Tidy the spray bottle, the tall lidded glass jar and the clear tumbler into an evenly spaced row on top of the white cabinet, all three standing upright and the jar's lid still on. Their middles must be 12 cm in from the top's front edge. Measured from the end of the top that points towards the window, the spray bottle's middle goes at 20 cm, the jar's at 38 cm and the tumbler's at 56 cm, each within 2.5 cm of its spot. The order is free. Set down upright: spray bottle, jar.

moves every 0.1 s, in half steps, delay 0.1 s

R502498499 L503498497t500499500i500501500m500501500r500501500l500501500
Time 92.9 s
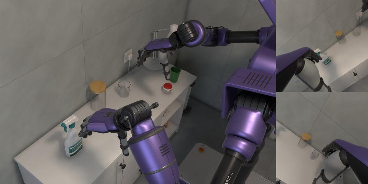C542 R541752584500600500420500560168t526482716i537682718m507683719r478684713l451681680e636730648 L484760457500600499580500440168t526518716i537318718m507317719r478316713l451319680e573751354

R508490512501498502500e512484528 L499498517500494500500t500491501i500509501m500509500r500509500l500507504
R519478531501496504500e525454566 L493500547501484502500t500488501i500515501m500512500r500512500l500508504
R526468550500494506500e539434588 L489500567499478504500t500485501i500513500m500512500r500512500
R528464556499492504500e546428592 L491498573499478504500t500488500i500510500m500512500r500512500l501507503
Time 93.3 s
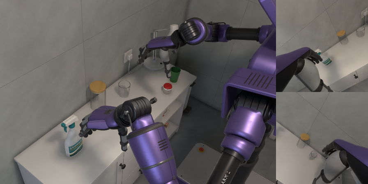C542 R543750589497600502419497558168t526481716i537682718m507683719r478684713l451681680e638725654 L483760463500600499585499447151t526507717i537332720m507328719r478327713l452329685e569749354

R526462552499492503500e551426586 L490498571502478506500t500495500i500505500m500505500r500505500l500505502e419440521
R524466545498494501500e546434573 L490500563506482506500t500497500i500503500m500505500r500505500l499502501e432448523
R522472539498496501500e543444559 L492498551506486506500t500496500m500501500r500503500
R520476533498496501500e540450550 L494496544508488506500t500499500r500501500e456494538
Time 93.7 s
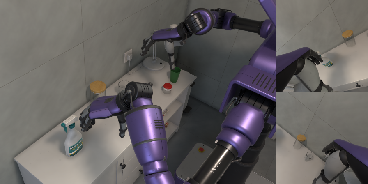C542 R547743600494600502416494554168t526481716i537682718m507683719r478684713l451681680e647709672 L480761478499600496593499463134t527498718i537339719m507337719r478336713l452338689e552734358

R517474532501496502500e540458543 L494498544508488506500m500502500r500501500e459504541
R520476533501496502500e538476538 L494500544508488504500t500501500e460518556
R521474535499496503500 L492500549506486504500e458540576
R522474539499496503500 L493500553506484504500
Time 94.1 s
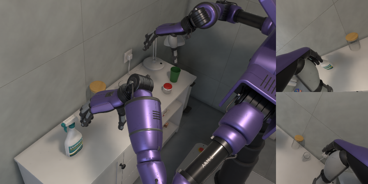C542 R551739607491600502414491551168t526481716i537682718m507683719r478684713l451681680e656699681 L478761487497600497596502473132t527497718i537339719m507339719r478338713l452337689e542732366

R521474542501496502500 L493502555503484503500
R524472545501494502500 L491502560503482503500
R528464552501492504500 L487502574501478504500
R531462561502494506500 L487502585501476504500
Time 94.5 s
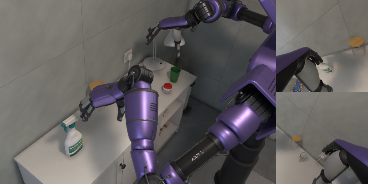C542 R555733616488599502412488547168t526481716i537682718m507683719r478684713l451681680e666698689 L475762500495600498599504489132t527497718i537339719m507339719r478338713l452337689e534742385

R526468552499496504500e560496534 L490500577501480504500
R521476537499496503500 L494500557501484504500e472508590
R517478526501496502500 L494502544501488504500e464470555
R515478525 L492500545501488504500e454438533
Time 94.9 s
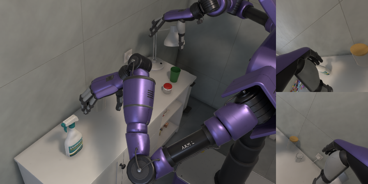C542 R560727627484599502411485543168t526481716i537682718m507683719r478684713l451681680e679695697 L473763515494600497600506506132t527497718i537339719m507339719r478338713l452337689e526748410

R516482528503500501500 L493500547503488503500e451424529
R512484523 L492500545504488501500e454422533
R510488518500500500500 L495502540504488499500e460426537
R509486514 L492500539504486501500e464430542
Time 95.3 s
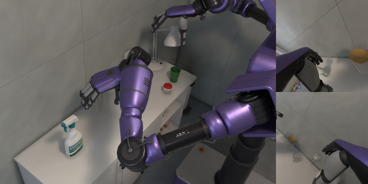C542 R562723633483599503411484542168t526481716i537682718m507683719r478684713l451681680e686694700 L470764526492600495598509516132t527497718i537339719m507339719r478338713l452337689e516732417

R510488516 L493500541504486501500e467434547
R508492510 L493502547504486501500e470432561
L491500554504484501500e473432570
L490500558504484501500e478436584
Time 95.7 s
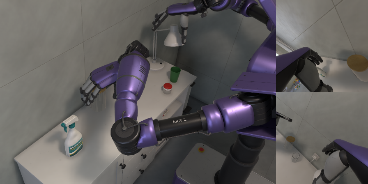C542 R564721636483599502411484542168t526481716i537682718m507683719r478684713l451681680e689693701 L468765536491599494595511529132t527497718i537339719m507339719r478338713l452337689e508717427

L489502567503480501500e482436601
R501498497 L486504583503474503500e488436627
L485504598503474503500e499444646
L484504603501480504500e510448647
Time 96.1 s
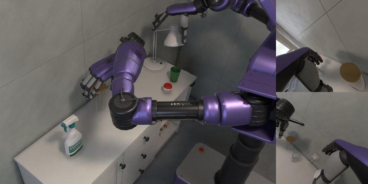C542 R564721635483599503411484542168t526481716i537682718m507683719r478684713l451681680e688693701 L465767552491599493588511547132t527497718i537339719m507339719r478338713l452337689e504702447

L483504599501488504500e517448631
L484504590503496503500e521448611
L489504573506502504500e521462586
L492502556e518488559
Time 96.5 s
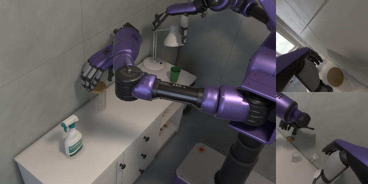C542 R564722636483599503411484542168t526481716i537682718m507683719r478684713l451681680e688693701 L461769573492599490582512556132t527497718i537339719m507339719r478338713l452337689e507689475

L497500535e513506538
L501502515
hold
hold
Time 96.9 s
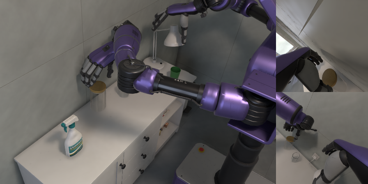C542 R564722636483599503411484542168t526481716i537682718m507683719r478684713l451681680e689693701 L459769579490599492583513555132t527497718i537339719m507339719r478338713l452337689e509686483

hold
hold
hold
R503496497 L506498498
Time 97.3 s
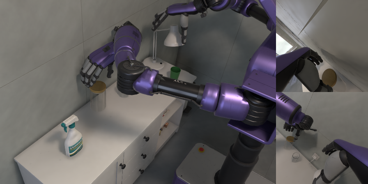C542 R564721636483599503411484542168t526481716i537682718m507683719r478684713l451681680e689693701 L459770579490599493583512554132t527497718i537339719m507339719r478338713l452337689e509686482

R505496496
hold
hold
hold
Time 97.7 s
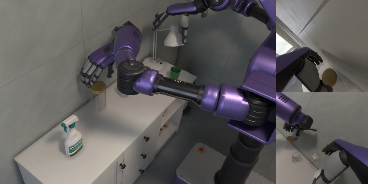C542 R564721635483599503411484542168t526481716i537682718m507683719r478684713l451681680e689693701 L460769579490599493583512554132t527497718i537339719m507339719r478338713l452337689e509686481

L501526502t500495500i500505500m500505500r500505500l500504502
L498554505
L499576503t500495500i500505500m500505500r500505500
L500580500t500493500i500503500m500502500e513548527
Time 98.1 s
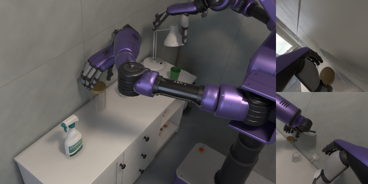C542 R564721635483599503411484542168t526481716i537682718m507683719r478684713l451681680e689693701 L459777580491599493583512554123t527493718i537343719m507343719r478342713l452341690e509689483

L503578497t499500500i500501500m500501500e514546529
L504568499t499501500e515548525
L504556499e514544523
L501542497e513534525
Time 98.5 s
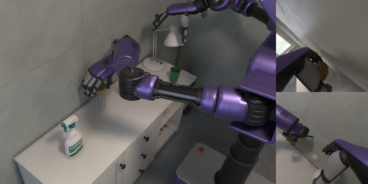C542 R564721635483599503411484542168t526481716i537682718m507683719r478684713l451681680e689693701 L459794580490599493583512554120t526491718i537345719m507345719r478344713l452341690e511698485

L501520497
hold
hold
R501498497
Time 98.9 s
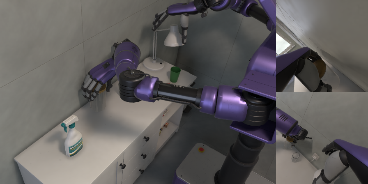C542 R564721635483599503411484542168t526481716i537682718m507683719r478684713l451681680e689693701 L459798580490599493583512554120t526491718i537345719m507345719r478344713l452341690e511701485

Lt500496500i500504500m500504500r500504500l500508501
Lt500488500i500512500m500512500r500512500l500515501
Lt500488500i500512500m500512500r500512500l500514501
Lt500489500i500512500m500512500r500512500l500512500
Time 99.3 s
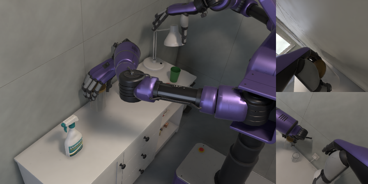C542 R564721635484599503411484542168t526481716i537682718m507683719r478684713l451681680e688693701 L459798580490599493583512554103t526483718i537354719m507353719r478353713l452354691e511701485

Lt500490500i500512500m500512500r500512500l500511500
Lt500503500i500505500m499500500r500512500l500504500
Lt501490499m500501499r500502500l500497500
Lt502475497i500509499m500504498r500497500
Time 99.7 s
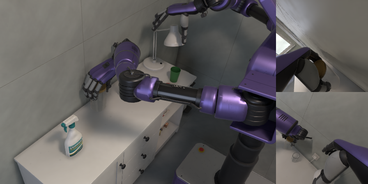C542 R564721635483599503411484542168t526481716i537682718m507683719r478684713l451681680e688693701 L459798580490599493583512554094t526480718i537362720m507360720r478368713l452364691e511700485

L504498499t502465495i500515498m501508498
L501488497i499516498m500509499
L501476497t501466495i499521497m500513498r500503500l500503500
L502462499m500514498
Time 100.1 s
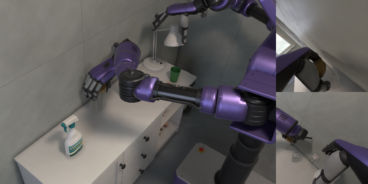C542 R564721635483599503411484542168t526481716i537682718m507683719r478684713l451681680e688693701 L459797580490599493583512554090t526476717i537360720m507358719r478364713l452361691e511700485

L502458499t502466495r500503500
L502468499i499519498
hold
hold
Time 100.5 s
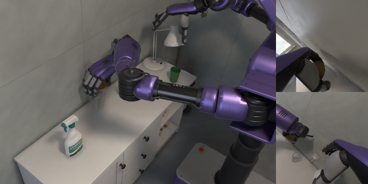C542 R564721635483599503411484542168t526481716i537682718m507683719r478684713l451681680e688693701 L459791580490599494583512554088t527475717i537363719m506359720r478367713l452363691e510698484

Li499516498r500505499
hold
hold
hold
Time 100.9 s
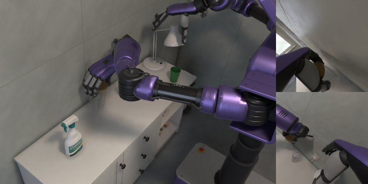C542 R564721635483599503411484542168t526481716i537682718m507683719r478684713l451681680e688693701 L459791580490599494583512554087t527475718i537365719m506359720r478368713l452363691e510698484

L504492499
hold
Lt499467495
L501496497
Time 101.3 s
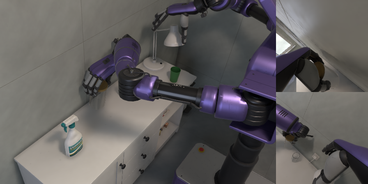C542 R564721635483599503411484542168t526481716i537682718m507683719r478684713l451681680e688693701 L459790580490599494583512554087t527475718i537365719m506359720r478368713l452363691e510697484

hold
L504496486
L509494465499500498500e497504491
L513494440499502498500e488500466
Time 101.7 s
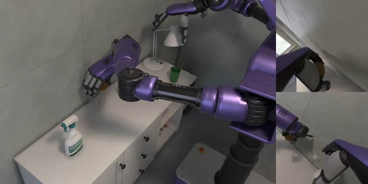C542 R564721635484599503411484542168t526481716i537682718m507683719r478684713l451681680e688693701 L459791578490599493583512554087t527475718i537365719m506359720r478368713l452363691e510698483

L515494419499504496500e483500438
L516494406497506492500e482502422
L516494397495508491500e484500421
R503498497500500500500 L516496397494508489500e487498420
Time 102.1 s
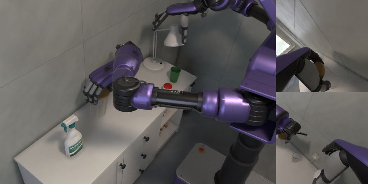C542 R564721635484599502411484542168t526481716i537682718m507683719r478684713l451681680e689693701 L463790561490599494586511550087t527475718i537365719m506359720r478368713l452363691e505696466

L516494397494506489500e492498420
L518494397492506490500e496494425
L517494395492506490500e499496424
L518496397492506490500e503496427
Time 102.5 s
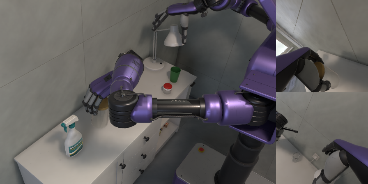C542 R564721635484599502411484542168t526481716i537682718m507683719r478684713l451681680e689693701 L467790539494600493589509544087t527475718i537365719m506359720r478368713l452363691e503694442

L518496399492506490500t498467495m502514497e506496424
L518498405495504491500e508498432
L515498413496502493500e510498442
L511506428494500496500e508504461
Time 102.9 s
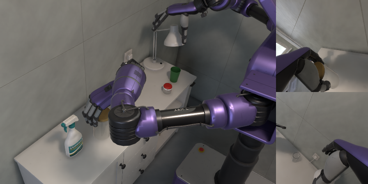C542 R564721635484599502411484542168t526481716i537682718m507683719r478684713l451681680e689693701 L470790519497600492592506539087t526475718i537365719m507359720r478367713l452363691e505692420

L508520451e504510486
L505530473e499516509
L502528489e495516523
L503516497
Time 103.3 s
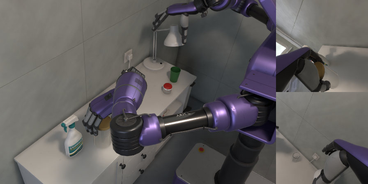C542 R564721635484599502411484542168t526481716i537682718m507683719r478684713l451681680e689693701 L472795509498600491592505539087t526475718i537365719m507359720r478367713l452363691e507693410

L504502499497500499500
hold
hold
L501500497t500475497i499511499m501511498r501503500
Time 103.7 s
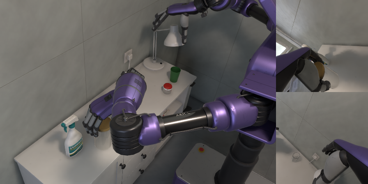C542 R564721635483599502411484542168t526481716i537682718m507683719r478684713l451681680e688693701 L472796509499599489592505539087t526475718i537365719m507359720r478367713l452363691e507693411

Lt500491499i500504499m500504499r500501500
Lt500501500i500499500m500499500r500499500l500499500
Lt500502500i500498500m500498500r500498500l500497500
Lt500503500i500497500m500497500r500496500l500496500
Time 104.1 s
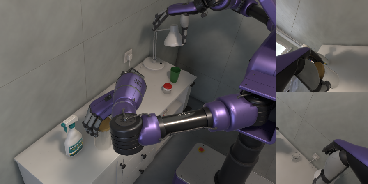C542 R564721635484599502411484542168t526481716i537682718m507683719r478684713l451681680e688693701 L472796509499599489592505539090t526477718i537364719m507358720r478366713l452363691e507693411

Lt500503500i500496500m500496500r500496500l500495500
Lt500511500i500487500m500489500r500484500l500485500
Lt500512500i500485500m500488500r500482500l501487500
Lt500508500m500494500l501493500
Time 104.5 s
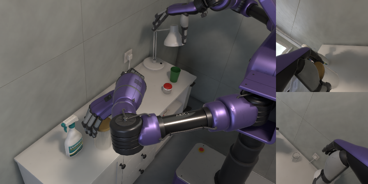C542 R564721635484599502411484542168t526481716i537682718m507683719r478684713l451681680e688693701 L472797509499599489592505539108t526486718i537353719m507349720r478354713l452349692e507694411

hold
Ll499496499
hold
hold
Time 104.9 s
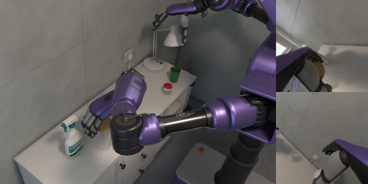C542 R564721635484599502411484542168t526481716i537682718m507683719r478684713l451681680e688693701 L472797509499599489592505539119t526491718i537347719m507345720r478345713l452343691e507694411

hold
hold
L502498499
L500498500
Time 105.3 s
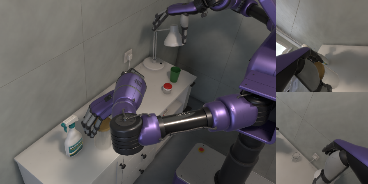C542 R564721635484599502411484542168t526481716i537682718m507683719r478684713l451681680e688693701 L472797509499599489592505539119t526491718i537347719m507345720r478345713l452342690e507694411

hold
hold
hold
L502468499t501498500i499502500r500502500l500502501
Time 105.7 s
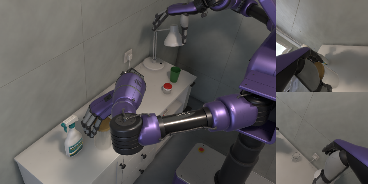C542 R564721635484599502411484542168t526481716i537682718m507683719r478684713l451681680e688693701 L472797509499599489592505539119t526491718i537347719m507345720r478345713l452342690e507694412

L502434499t501492500i499505500m500502499
L504406505t500497500i500502500m500501499e495468510
L508404516500504500500t500491500i500504500m500504500e493464522
L516430552501516497500t500502500i500499500m500501500e489476542
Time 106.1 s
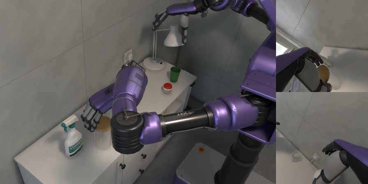C542 R564721635484599502411484542168t526481716i537682718m507683719r478684713l451681680e688693701 L472782510498600490592505538111t526486718i537350719m507347719r478347713l452344691e507689410

L527466584501530496500i500498500e485490562
L532492601501536497500t500505500e484500571
L533504603502536499500e485506568
L533508603506536498500e489512567
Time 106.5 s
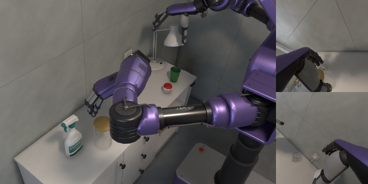C542 R564721635484599503411484542168t526481716i537682718m507683719r478684713l451681680e688693701 L477776528499600491598503518112t526487718i537349719m507348719r478347713l452344691e505685417

L533512603508536497500e492514562
L533514603508536499500e493518555
L532516601510536499500e495518554
L532518601510536499500e497518552
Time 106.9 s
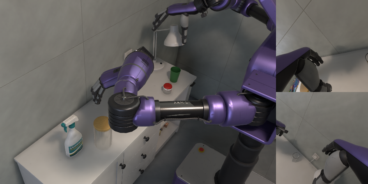C542 R564721635484599503411484542168t526481716i537682718m507683719r478684713l451681680e688693701 L483780550499600492600500490113t526487718i537349719m507348719r478347713l452344691e503686430

L532520599510536499500e498522551
L532520601511536501500e499524553
L532520599513536500500e501524552
L532522599512534498500
